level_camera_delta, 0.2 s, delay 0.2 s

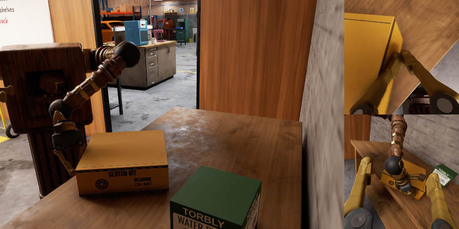R -501 197 770, 93 7 35, 35 -7 -93, 100. L -301 422 699, 33 72 -61, -88 0 -48, 0. Camera 478, -1 34 94, 100 2 0

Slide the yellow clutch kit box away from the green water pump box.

R500500500500500500500 L559500520501493500501
